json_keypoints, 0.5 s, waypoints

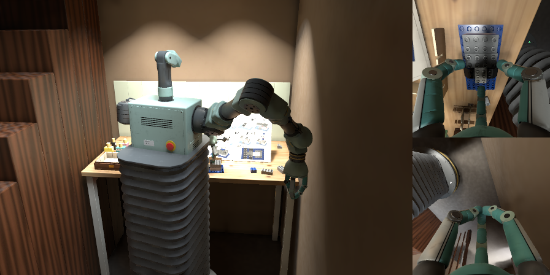R -21 -571 169, 0 0 -100, -60 -80 0, 0, tips 0 -5 146, 6 7 147, -8 6 147. L 396 -58 73, 0 -1 -100, -61 -79 1, 66, tips 0 41 147, 36 -21 147, -36 -21 147. Base. Camera -1164 -656 810, 87 34 -34, 36 -93 -1
{"right": {"points": [-21.5, -571.5, 288.5, -15.3, -563.2, 168.5, -27.3, -579.2, 168.5], "thumb": [0.0, -5.2, 146.2], "index": [5.6, 6.7, 147.3], "middle": [-7.5, 5.7, 146.9]}, "left": {"points": [396.2, -56.6, 192.7, 369.9, -91.8, 72.9, 422.9, -23.5, 72.5], "thumb": [0.0, 40.6, 146.8], "index": [36.1, -20.9, 146.8], "middle": [-35.9, -20.6, 146.8]}, "base": [0.0, 0.0, 0.000]}

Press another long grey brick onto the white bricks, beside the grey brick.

{"right": {"points": [-21.5, -571.4, 288.5, -15.3, -563.2, 168.5, -27.3, -579.2, 168.5], "thumb": [0.0, -2.0, 145.0], "index": [1.4, 3.5, 144.2], "middle": [-3.2, 3.6, 144.7]}, "left": {"points": [397.8, -61.2, 192.3, 377.8, -88.1, 72.5, 418.1, -36.2, 72.1], "thumb": [0.0, 29.6, 146.8], "index": [26.7, -15.6, 146.9], "middle": [-26.4, -15.3, 146.9]}}
